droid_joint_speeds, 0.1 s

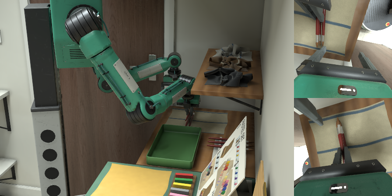R joints 30 7 -52 81 34 -70 -17, 571 72 844, 18 38 -91, 90 -43 0, 10. L joints 11 2 -11 102 4 -112 -99, 514 188 887, 1 0 -100, -94 35 -1, 110. Torso joints 803. Base. Camera 113 -1744 1629, 12 93 -35, 99 -13 -1

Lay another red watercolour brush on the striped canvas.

[-0.05, -0.03, -0.06, -0.04, -0.02, 0.06, -0.05, 1.00, 0.00, 0.00, 0.00, 0.00, 0.00, 0.00, 0.00, 0.00, 0.000, 0.000, 0.000, 0.00]
